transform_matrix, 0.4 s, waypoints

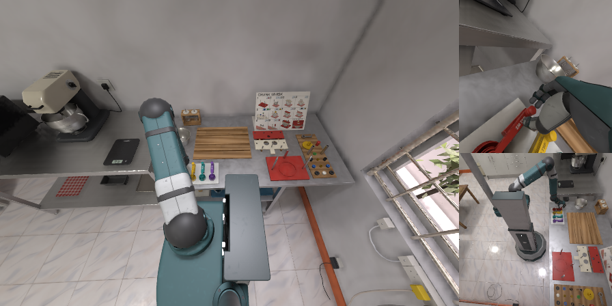R 248 -461 61, 6 -3 -100, 28 -96 4, 30, tips 15 25 124, 24 70 125, 6 70 124. Base. Head -90 53. Camera -60 99 922, 0 -60 -80, -100 0 0
matrix: 0.958 0.281 0.063 0.248 0.283 -0.959 -0.028 -0.461 0.053 0.045 -0.998 0.061; gripper: 0.030; thumb: 0.015 0.025 0.124; index: 0.024 0.070 0.125; middle: 0.006 0.070 0.124
base: 0.000 0.000 0.000
head: -1.572 0.925

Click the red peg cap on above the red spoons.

matrix: 0.956 0.284 0.067 0.248 0.287 -0.958 -0.027 -0.460 0.056 0.045 -0.997 0.072; gripper: 0.050; thumb: 0.015 0.013 0.124; index: 0.024 0.080 0.125; middle: 0.006 0.081 0.125
base: -0.001 0.000 0.000
